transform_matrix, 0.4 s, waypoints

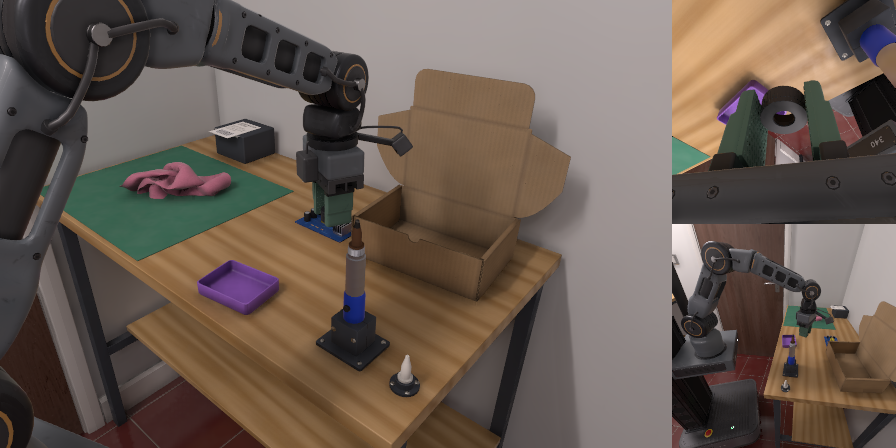R 535 -145 169, 0 -1 -100, -71 -71 0, 32. Camera -78 -387 510, 82 31 -48, 36 -93 1
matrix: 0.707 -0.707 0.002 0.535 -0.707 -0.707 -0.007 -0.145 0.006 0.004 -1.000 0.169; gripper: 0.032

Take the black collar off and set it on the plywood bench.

matrix: 0.680 -0.733 0.003 0.549 -0.733 -0.680 -0.004 -0.135 0.005 0.001 -1.000 0.073; gripper: 0.000
